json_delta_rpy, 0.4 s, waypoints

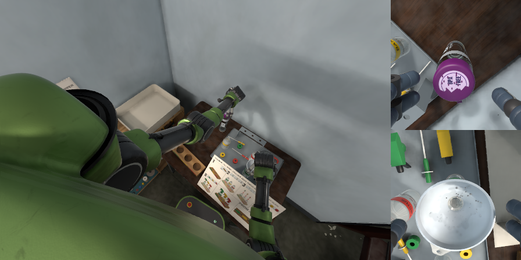R 498 -143 196, 0 0 -100, -96 26 0, 104, tips 0 -61 145, 12 60 147, -12 60 146. L 761 159 244, 0 -2 -100, 86 51 0, 76, tips 0 47 146, 12 -45 146, -12 -45 146. Base. Camera 94 34 1043, 45 26 -86, 50 -87 0

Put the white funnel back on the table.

{"right": {"position": {"x": -0.3, "y": 0.3, "z": -11.7}, "rotation": {"roll": 0.1, "pitch": -0.1, "yaw": 0.0}, "grip": 0.82, "thumb": {"thumb_x": 0.0, "thumb_y": -0.2, "thumb_z": 0.0}, "index": {"index_x": 0.0, "index_y": -0.1, "index_z": 0.1}, "middle": {"middle_x": 0.0, "middle_y": -0.3, "middle_z": -0.2}}, "left": {"thumb": {"thumb_x": 0.0, "thumb_y": -0.2, "thumb_z": -0.8}, "index": {"index_x": 0.0, "index_y": -0.4, "index_z": 0.0}, "middle": {"middle_x": 0.0, "middle_y": -0.4, "middle_z": 0.0}}}
